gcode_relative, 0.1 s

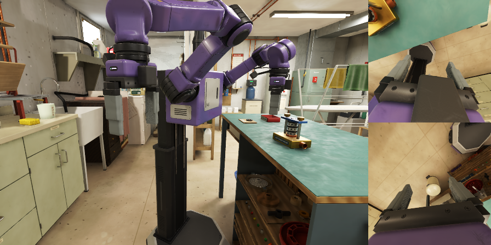R 189 -594 220, 0 0 -100, 0 100 0, 94. L 418 -79 197, 0 0 -100, 0 -100 0, 94. Base. Camera 465 -879 307, -48 85 -22, 87 49 0

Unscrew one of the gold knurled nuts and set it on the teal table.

T2 G91 G1 X0.3 Y-0.5 Z0.0
M100 (base) 1.1 0.0 0.1
